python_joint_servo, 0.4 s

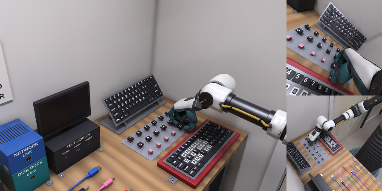R joints 11 37 81 36 -56 1, 494 -486 811, 0 0 -100, 99 -10 0, 13, tips 18 27 107, 17 67 108, 6 43 74, -10 40 66, -22 39 59. Torso joints 377. Base. Camera 202 226 1360, 47 -73 -49, -82 -56 5
arm.servo_j([0.198, 0.644, 1.421, 0.622, -0.979, 0.014])
arm.gripper.move(0.013)
arm.move_thumb(0.018, 0.027, 0.107)
arm.move_index(0.017, 0.067, 0.108)
arm.move_middle(0.006, 0.043, 0.074)
arm.move_ring(-0.010, 0.040, 0.066)
arm.move_little(-0.022, 0.039, 0.059)
torso.move(0.377)
base.move(0.000, 0.000, 0.000)

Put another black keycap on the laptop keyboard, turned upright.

arm.servo_j([0.204, 0.641, 1.416, 0.622, -0.980, 0.008])
arm.gripper.move(0.005)
arm.move_thumb(0.018, 0.032, 0.107)
arm.move_index(0.017, 0.062, 0.108)
arm.move_little(-0.021, 0.039, 0.059)
